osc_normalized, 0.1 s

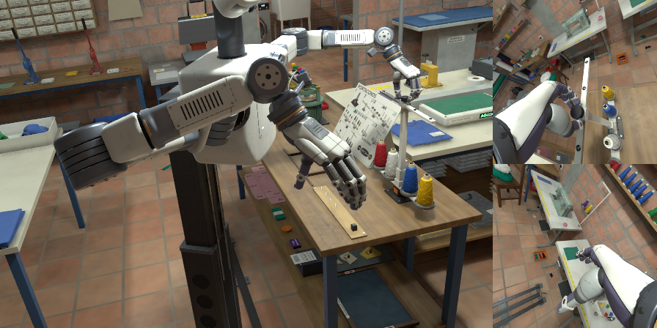R 358 -420 561, 0 -1 -100, 96 -29 0, 96, tips 15 -12 123, 21 106 124, 4 106 125, -13 107 122, -28 104 102. L 489 537 410, -1 0 -100, -86 51 0, 29, tips 15 -25 124, 24 -69 125, 6 -69 125, -10 -43 56, -22 -42 51. Base. Camera 471 -1135 976, -31 84 -44, 95 30 -10

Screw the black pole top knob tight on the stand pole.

[0.000, 0.000, 0.000, 0.000, 0.000, 0.000, -1.00, 0.000, 0.000, 0.000, 0.000, 0.000, 0.000, 0.000, 0.000, 0.000, 0.000, 0.000, 0.000, 0.000, 0.000, 0.000, 0.003, 0.000, 0.003, 0.005, 0.001, 0.235, 0.29, 0.000, 0.000, 0.000, 0.000, 0.000, 0.000, 0.006, 0.004, 0.003, 0.000, 0.001, 0.009, -0.001, 0.001, 0.008, 0.000, 0.000, 0.000]
